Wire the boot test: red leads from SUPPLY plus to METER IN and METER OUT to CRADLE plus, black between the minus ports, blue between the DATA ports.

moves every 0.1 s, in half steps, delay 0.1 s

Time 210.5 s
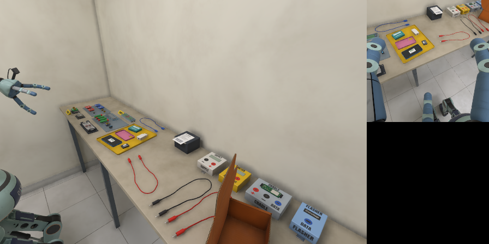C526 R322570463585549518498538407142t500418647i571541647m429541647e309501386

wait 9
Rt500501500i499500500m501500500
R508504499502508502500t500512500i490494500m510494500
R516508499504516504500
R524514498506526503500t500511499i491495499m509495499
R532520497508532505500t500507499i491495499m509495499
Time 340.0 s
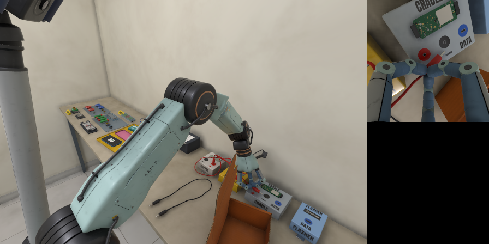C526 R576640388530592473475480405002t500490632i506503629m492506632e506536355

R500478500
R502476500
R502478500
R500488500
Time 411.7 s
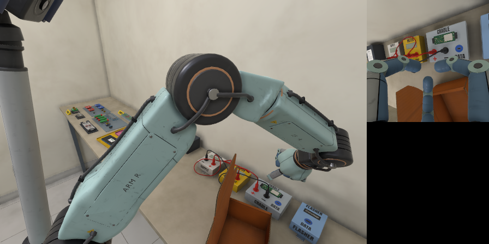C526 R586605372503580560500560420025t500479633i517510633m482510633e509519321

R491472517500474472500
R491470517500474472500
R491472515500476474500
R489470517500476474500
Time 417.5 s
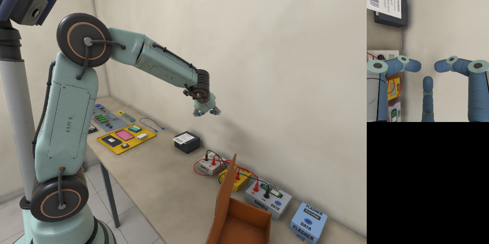C526 R530577445526567570583448519025t500479633i517510633m482510633e448503357

B501539500
B501539500
B501539500
B501539500
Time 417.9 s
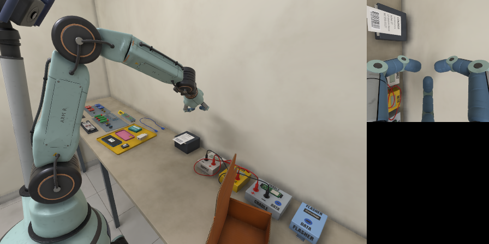C526 R518577458526567570583448519025t500479633i517510633m482510633e437503370

B501540499
B501539499
B501539500
B501538500
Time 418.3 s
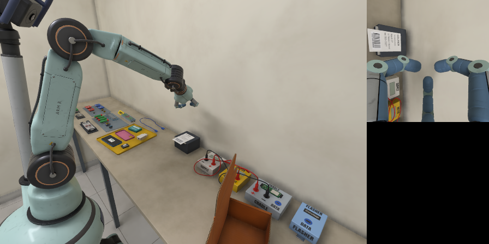C526 R507577471526567570583448519025t500479633i517510633m482510633e425503383

B501537500
B501536500
B501535500
B501534499
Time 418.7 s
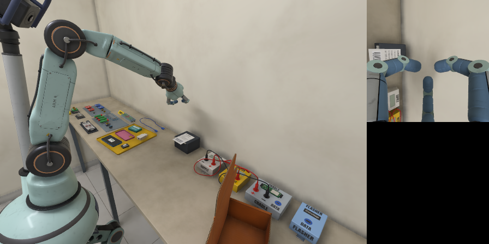C526 R497577483526567570583448519025t500479633i517510633m482510633e415503395

B501532499
B500531500
B500530500
B501527500
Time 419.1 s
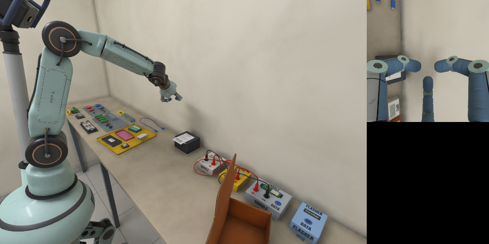C526 R488577494526567570583448519025t500479633i517510633m482510633e405503406

B501525500
R502502500 B501523500
B501521500
B500519500
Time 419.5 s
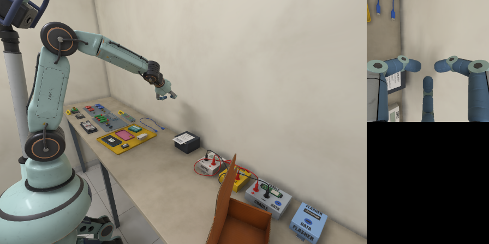C526 R481577502526567570583448519025t500479633i517510633m482510633e398503415

B500517500
B500514500
B500512500
B500509500
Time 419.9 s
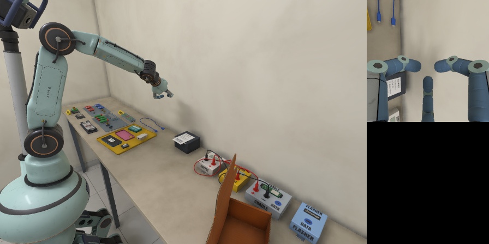C526 R476577508526567570583448519025t500479633i517510633m482510633e393503421

B501506500
B501504500
hold
hold
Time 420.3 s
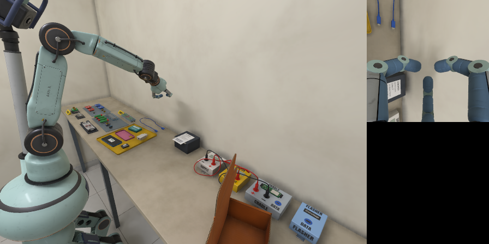C526 R475577510526567570583448519025t500479633i517510633m482510633e391503423

hold
hold
hold
R496506504496494498500
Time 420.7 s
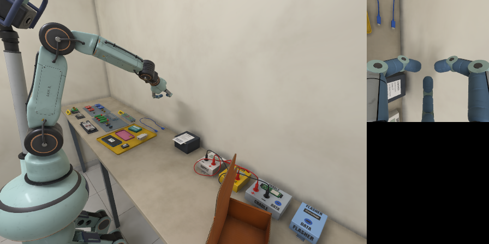C526 R475577509526567570583448519025t500479633i517510633m482510633e391503423

R491512509492486497500
R485520517488476495500
R482526522486470495500
R480530524484468495500
